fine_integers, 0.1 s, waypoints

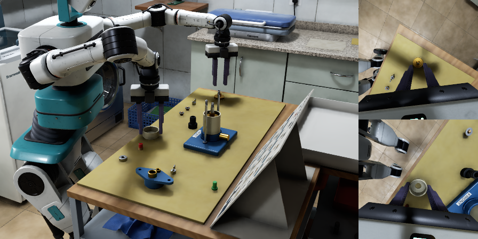R 345 -48 35, 0 0 -100, 98 18 0, 59. L 566 362 80, 0 0 -100, 94 34 0, 35. Base. Camera 635 -1383 713, -13 90 -42, 99 14 1
34519,-4846,3538,20107,24129,-10,5868,56619,36157,8040,-17980,-25756,16,3492,0,0,0

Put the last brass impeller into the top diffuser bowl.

34733,-4912,4138,20238,24036,-17,4890,56647,36162,8047,-17974,-25715,-27,3493,1,-9,-3
